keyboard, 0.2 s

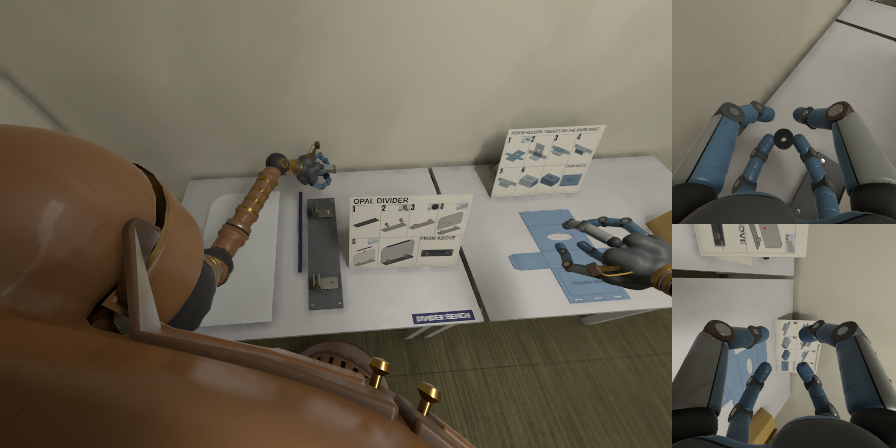R 633 570 323, -6 57 82, 68 -58 46, 65, tips 0 -42 179, 42 0 178, 0 42 179, -42 0 179. L -40 816 794, 61 63 48, 79 -54 -29, 44, tips 0 32 179, 32 0 179, 1 -32 179, -32 1 179. Base. Head 26 57. Camera 922, 0 84 54, 100 0 0

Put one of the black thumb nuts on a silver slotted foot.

L> d3 r10 s39 e8 x3 middle -1 0 -1 ring 0 -1 0
